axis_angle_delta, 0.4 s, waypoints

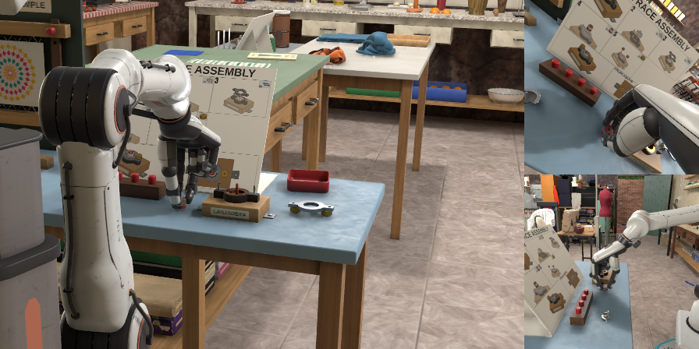R 510 209 832, -1 -1 -100, 96 28 -1, 13, tips 22 47 176, 34 81 178, 9 82 177, -14 61 80, -31 59 72. Base. Camera -699 -725 1334, 82 50 -29, 53 -85 3

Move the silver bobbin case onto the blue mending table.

position: 0.0 0.0 -0.2; rotation: 0.93 -0.07 0.36 0.3; gripper: 0.1; thumb: 0.1 1.1 -0.3; index: -0.2 -0.6 -0.2; middle: 0.0 -0.4 -0.2; ring: 0.0 0.0 0.0; little: 0.1 -0.1 0.1
base: 0.0 0.0 0.0
